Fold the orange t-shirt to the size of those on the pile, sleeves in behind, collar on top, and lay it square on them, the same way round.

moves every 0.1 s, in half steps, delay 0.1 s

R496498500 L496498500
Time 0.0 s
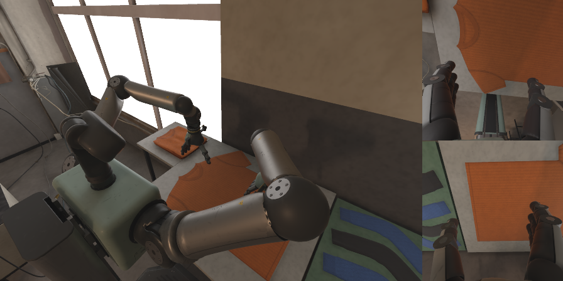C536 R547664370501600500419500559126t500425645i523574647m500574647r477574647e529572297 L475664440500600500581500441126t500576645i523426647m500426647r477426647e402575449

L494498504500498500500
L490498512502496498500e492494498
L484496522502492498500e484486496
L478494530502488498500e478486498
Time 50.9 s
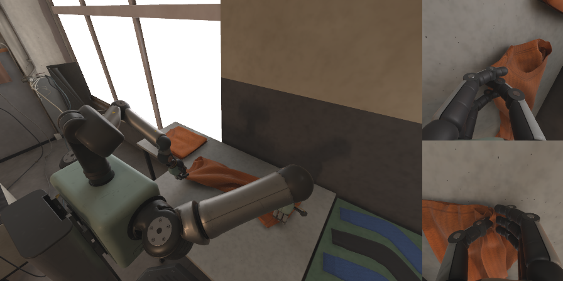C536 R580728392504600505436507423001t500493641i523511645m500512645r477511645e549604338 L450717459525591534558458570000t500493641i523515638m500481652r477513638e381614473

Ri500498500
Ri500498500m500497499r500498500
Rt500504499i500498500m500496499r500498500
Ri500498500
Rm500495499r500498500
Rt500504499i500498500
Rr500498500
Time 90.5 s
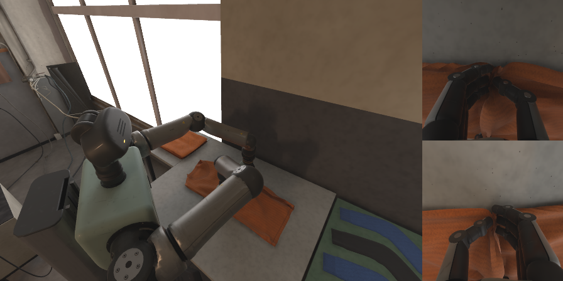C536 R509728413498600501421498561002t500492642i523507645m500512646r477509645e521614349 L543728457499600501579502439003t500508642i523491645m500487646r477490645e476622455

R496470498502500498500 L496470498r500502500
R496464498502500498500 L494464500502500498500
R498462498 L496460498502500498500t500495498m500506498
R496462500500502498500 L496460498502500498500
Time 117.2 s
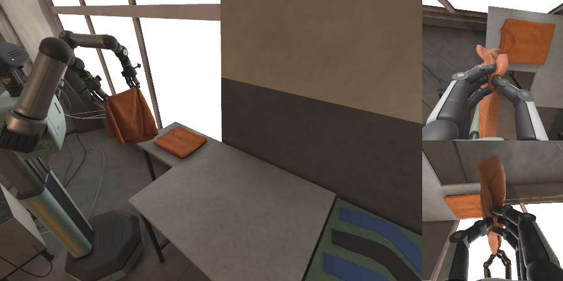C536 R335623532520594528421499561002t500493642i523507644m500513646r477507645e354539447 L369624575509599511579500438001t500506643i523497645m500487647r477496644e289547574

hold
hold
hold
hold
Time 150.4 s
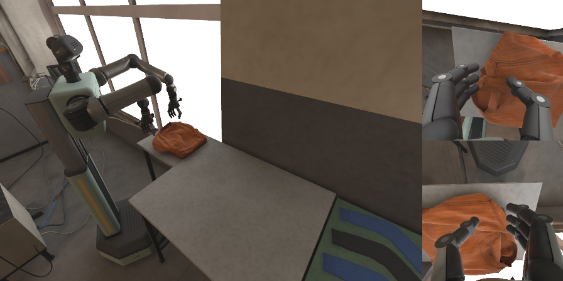C536 R383699550500600500420500560049t500466645i523533647m500533647r477533647e420592496 L421700608500600501580500440050t500535645i523467646m500467646r477467647e357591619

hold
R498506496 L500502498
R498516496500504500500i500499500m500499500r500499500 L500508498
R498526498500508500500 L502514498t500499500i500501500m500501500r500501500
R498534498502510500500r500499500 L504520500
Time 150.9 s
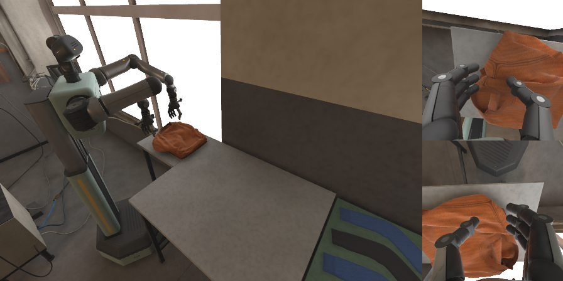C536 R383703550500600500422500562049t500466645i523533647m500532647r477532647e420595497 L421702608500600501580500440049t500534645i523467646m500467646r477467647e357592618

R498536496502512498500t500501500i500499500 L504522500t500497500r500502500
R498536496500512500500t500502500i500499500m500499500r500499500 L502522498t500499500i500501500m500501500r500501500
R498536498500510500500t500504500i500498500m500498500r500498500 L502520498t500497500i500501500m500501500r500501500
R498538498500510500500t500501500r500499500 L502520498t500494499i500504500m500504500r500503500
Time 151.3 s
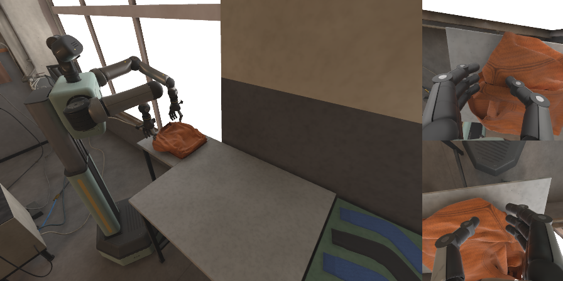C536 R383711550500600500427500569047t500467645i523532647m500531647r477531647e420601498 L422708608500600501580500440047t500533645i523468647m500468646r477469647e359596618

R498536498502512500500t500503500i500498500r500498500e498526506 L502522498t500499500i500501500m500501500r500501500
R498536496502512500500t500501500i500499500r500499500 L502522500i500501500m500501500r500501500
R498528498500508500500 L502516500
R500520498500506500500e500526498 L502510498
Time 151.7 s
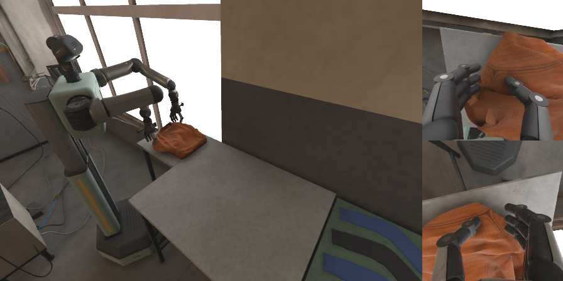C536 R383719550500600500433500574044t500469645i523530647m500530647r477530647e419607499 L423713608500600501580500440043t500531645i523470647m500470646r477470647e361599617

Re504520494
R502506494
hold
R502506496r500502502 L500498498
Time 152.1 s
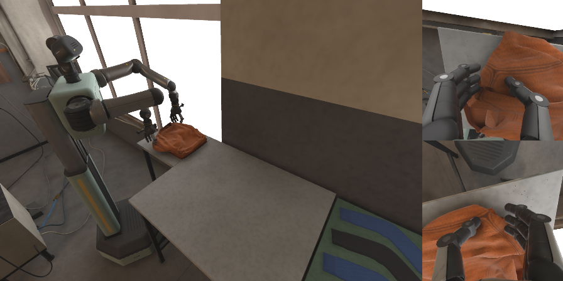C536 R383719550500600501434499575044t500469645i523530647m500530647r477529645e420609498 L423713608500600501580500440044t500531645i523470647m500470646r477470647e361599616

hold
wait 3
R502502496t500501500i500499500m500499500 L500502498t500499500
R502498496t500505499i500497500m500497500r500499501 L500506498t500495500i500502500m500502500r500502500
Rt500510498i500495499m500495499r500497500 L498504498t500491498i500505499m500504499r500505499
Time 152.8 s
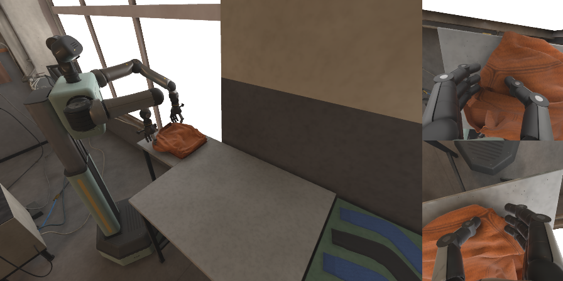C536 R383719550500600501434499575043t500469645i523530647m500530647r477529646e420608497 L423714608500600501580500440043t500531645i523470647m500470646r477470647e361600616

Rt500512497i500494499m500494499r500494499 Lt500489497i500506499m500506499r500506499
R500500496t500510497i500494498m500494498r500493499 Lt500490497i500506499m500506499r500506499
Rt500507498i500495499m500495499 Lt500493498i500505499m500505499r500505499
Ri500496500m500496500r500494500 Lt500495500i500505500m500505500r500505500
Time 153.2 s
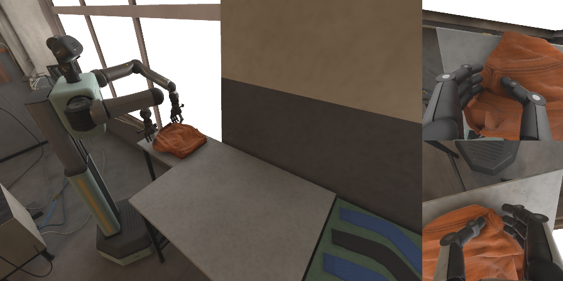C536 R383719550500600501434499575026t500480642i523523645m500523645r477526646e420608498 L423714608500600501580500440027t500521642i523476646m500476646r477476646e361600616

Rt500504500i500497500m500497500r500495500 Lt500496500i500504500m500504500r500504500
Ri500497500m500497500r500495500 Lt500496500i500503500m500504500r500504500
Rt500504500i500497500m500497500r500494500 Lt500496500i500503500m500504500r500504500
Rt500504500i500496500m500497500 Lt500496500i500503500
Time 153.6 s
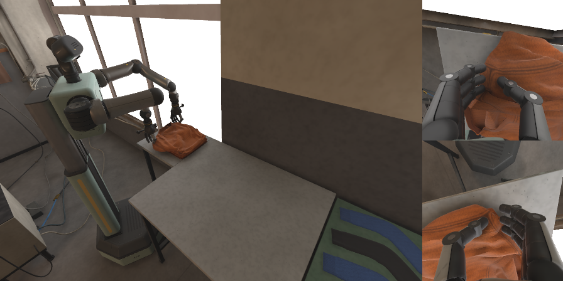C536 R383719550500600501434499575018t500484642i523520645m500520645r477523646e420608498 L423714608500600501580500440018t500516642i523481645m500481645r477481645e361600616

Rm500497500r500493499 Li500504500m500503500r500503500
Rt500504500i500497500m500496500r500493499 Lt500496500i500504500m500503500r500504500
Ri500497500r500494499 Lt500497499m500503499
Rt500504499i500497499m500496499r500495499 Lt500496499i500503499m500504499r500504499
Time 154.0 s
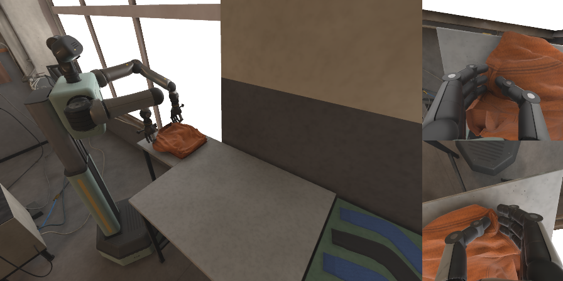C536 R383719550500600501434499575010t500488642i523516645m500516645r477518646e420608498 L423714608500600501580500440010t500512642i523485645m500484645r477485646e361600616

Rt500504499i500496499r500495499 Lt500496499i500503499r500504499
Rm500497499 Lm500503500
Rm500498500r500496500 Li500503500
Rt500502500i500498500m500498500 Lt500498500m500502500r500502500
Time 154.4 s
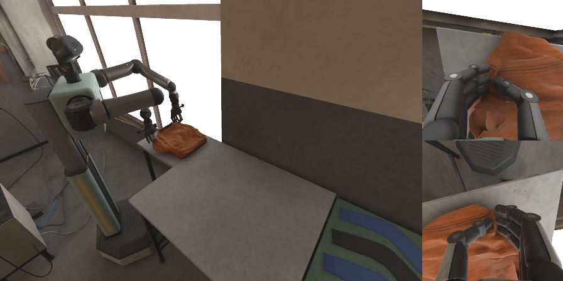C536 R383719550500600500434500575003t500492641i523512644m500512645r477514645e420608498 L423714608500600501580500440002t500508641i523488645m500488645r477488645e361600616

Rm500498500r500497500 Lt500498500i500502500m500502500r500502500
Rt500502500i500498500m500498500r500497499 Lt500498500i500502500m500502500r500502500
Ri500498500m500498500r500496499 Lt500498500i500502500m500502500r500502500
Rt500502499i500498500m500498500 Lt500498500i500502500m500503500r500502500
Ri500498500 Lt500497500i500502500r500502500
Rt500503499m500497500r500498500 Lt500497499i500502500r500502500
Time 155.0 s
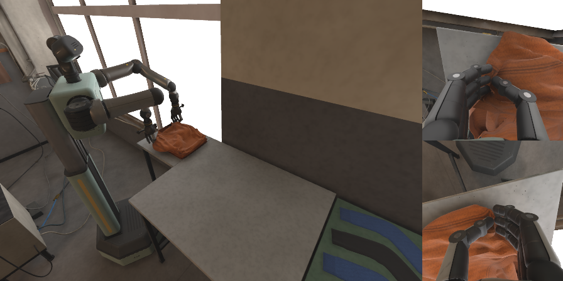C536 R383719549500600500434500575000t500493641i523509645m500511645r477510645e420608498 L423714608500600501580500440000t500506642i523492645m500489646r477491645e361600616

Lt500496499i500502500m500504499r500503499
Ri500499500r500498500 Li500502500
Ri500499500 Lm500505499
Rr500498500 Lt500496499r500502500
Rt500503499i500499500m500496499 Li500501500r500502500
Li500501500
Ri500499500 Lt500496498i500502500m500506498r500503500
hold
Rr500498499 Lt500495498
Lm500507498r500502499
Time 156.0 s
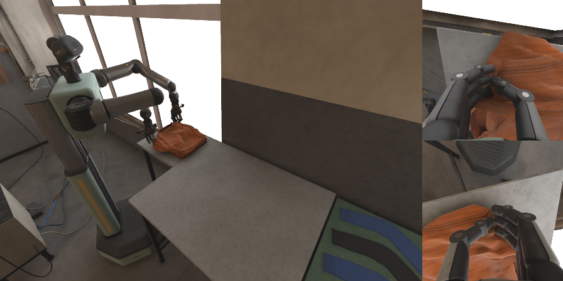C536 R383719550500600500434500575000t500494642i523507644m500511646r477509645e420608498 L423714608500600501580500440000t500505642i523495645m500490646r477495645e361600616

Li500501500
hold
Rr500499500 Lr500501500
Lt500496499i500501500m500506498
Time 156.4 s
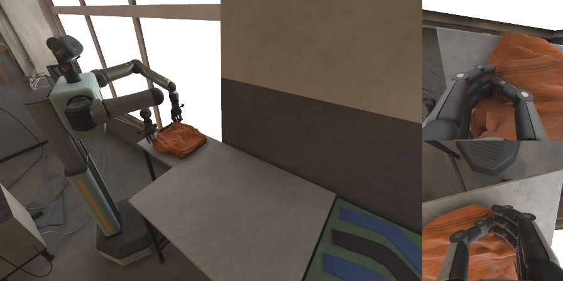C536 R383719550500600500434500575000t500494642i523507644m500511646r477508645e420608498 L423714608500600501580500440000t500503642i523497645m500490647r477496645e361600616

hold
R500496498t500504499 L500496498r500501500
R500490498 L500490498i500501499
R498484498i500499500m500495498 L498482498t500495498i500501500m500508497r500502500
R498478496r500498500 L498476498
R498476496 L498474498i500501500
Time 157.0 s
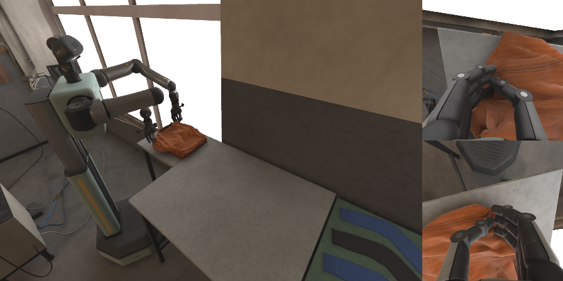C536 R383717550500600500434500575000t500495642i523506644m500511646r477507645e420607497 L423712608500600501580500440000t500503642i523497644m500490647r477498645e360598617

R500476498i500499500m500494498 L498474498
R498476498 L498476496i500501500m500509497
R498478498t500504499 L498478496
R500484496 L498484498
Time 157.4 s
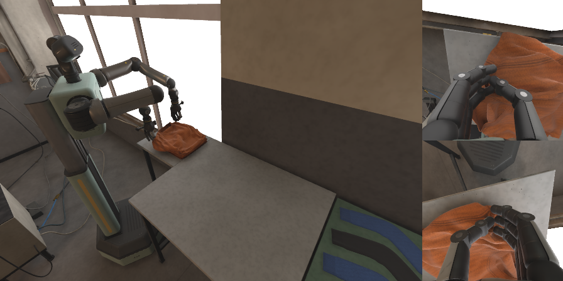C536 R383712550500600500434500575000t500495642i523505644m500511646r477506645e421604497 L423707608500600501580500440000t500502642i523498645m500490647r477499645e359596617

Ri500499500r500499500 L498490498t500495498i500501500
R498496498t500505498m500493498 Lr500501500
hold
Ri500499500r500499500
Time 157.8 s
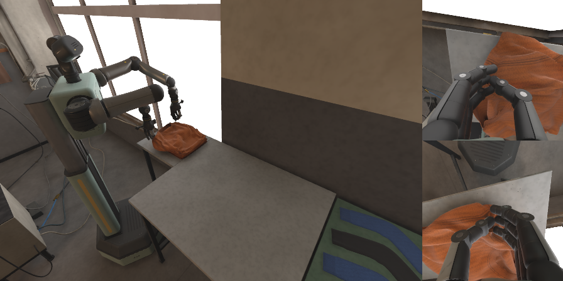C536 R383710549500600500434500575000t500495642i523504644m500511647r477506645e421603497 L423706608500600501580500440000t500502642i523499645m500490648r477499645e359595617

Lt500502501i500497501m500505498r500497501
hold
Rt500505498m500492497r500499499
Lt500501500
hold
Rr500499500 L498498496m500504499
L498498494t500503501i500497501m500502499r500497501
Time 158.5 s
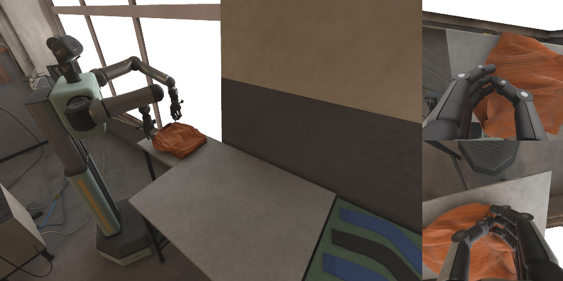C536 R383710550500600500434500575000t500495643i523504644m500511647r477505644e421603497 L423706608500600501580500440000t500505643i523496645m500491647r477496646e359595617

Lt500505501i500496501m500500499r500496501
Ri500499500 L498498494t500509501i500492501m500496499r500492501
L498498492t500505501i500496501m500499500r500496501
L498498492t500505501i500495500m500497500r500495500
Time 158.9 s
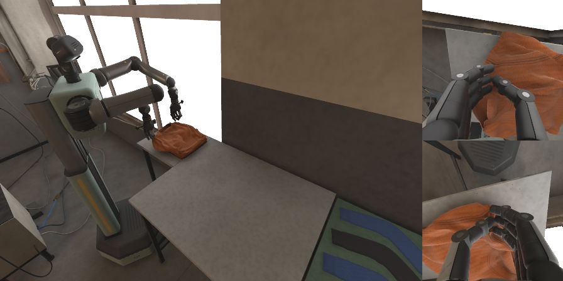C536 R383710550500600500434500575000t500495643i523504644m500511647r477505645e421603497 L423706608500600501580500440003t500511644i523491646m500490647r477491647e359595617

L498498492m500499500
Rt500506498 L498500492t500505500i500494500m500495500r500494500
L500500492t500502500i500498500m500498500r500498500
L500500494t500504500i500496500m500496500r500496500
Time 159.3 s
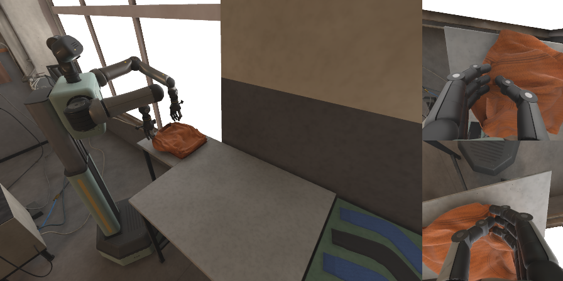C536 R383710550500600500434500575000t500495643i523503644m500511647r477505645e421603497 L423706607500600501580500440010t500515645i523487646m500487647r477487647e360595617

Rt500506497m500491497r500498500 L498500494t500502500i500498500m500499500r500498500
Ri500499500 Lt500505500i500495500m500495500r500495500
L498502496t500502500i500498500m500498500r500498500
L498506496t500505500i500496500m500495500r500496500
